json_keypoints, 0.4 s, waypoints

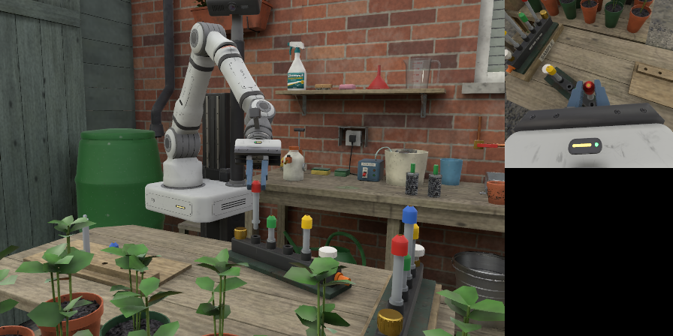R 336 580 197, 59 44 -67, 60 -80 1, 21. Camera 1053 1165 373, -76 -63 -15, -64 77 1
{"arm": {"points": [264.9, 527.3, 278.2, 323.9, 596.2, 197.0, 348.4, 563.7, 197.5]}}

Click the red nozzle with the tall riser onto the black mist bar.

{"arm": {"points": [260.3, 522.5, 274.7, 325.5, 583.2, 193.7, 337.7, 567.0, 193.9]}}
